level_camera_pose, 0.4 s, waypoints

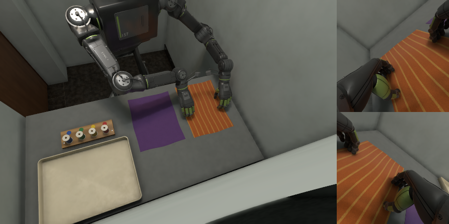R 193 906 486, 11 99 -4, 38 -7 -92, 59, tips 18 10 124, 21 84 125, 4 85 125, -12 85 122, -27 87 109. L 376 906 540, -5 100 -8, -23 7 97, 55, tips 12 -14 124, 21 -85 125, 4 -84 125, -12 -85 122, -27 -87 109. Base. Camera 1703, 8 89 45, 100 -9 0
R548726372511599496538493408059t500500500i500500500m500500500r500500500l500500500 L594726385495600492477507597055t500500500i500500500m500500500r500500500l500500500 B500500500

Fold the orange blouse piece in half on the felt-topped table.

R548727370510599495538492408061t492498499m500499500l500501500 L594727384494599491477507597068t507512500
